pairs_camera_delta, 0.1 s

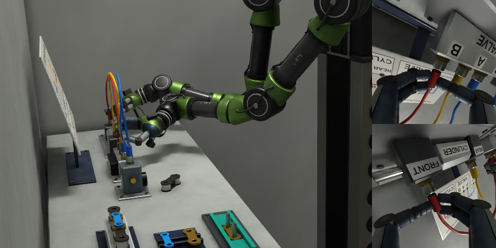R -273 -36 2157, -65 38 -66, 66 -16 -74, 7, tips 0 -11 127, 12 13 131, -12 14 131. L -209 36 1893, -88 25 -40, 47 50 -73, 7, tips 0 11 126, 12 -13 131, -12 -13 131. Base. Camera 648, -6 -96 -28

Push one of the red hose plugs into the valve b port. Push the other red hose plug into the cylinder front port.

R: position x=+1 y=+9 z=+2 rotation rx=+0.9 ry=+0.5 rz=-1.8 grip=-7 thumb thumb_x=+0 thumb_y=+11 thumb_z=-7 index index_x=+0 index_y=-13 index_z=-7 middle middle_x=+0 middle_y=-13 middle_z=-7 | L: position x=-1 y=+1 z=+0 rotation rx=-0.1 ry=+0.0 rz=+0.0 grip=-7 thumb thumb_x=+0 thumb_y=-13 thumb_z=-9 index index_x=+0 index_y=+14 index_z=-8 middle middle_x=+0 middle_y=+14 middle_z=-8 | base forward=+0 left=+0 turn_left=+0.0
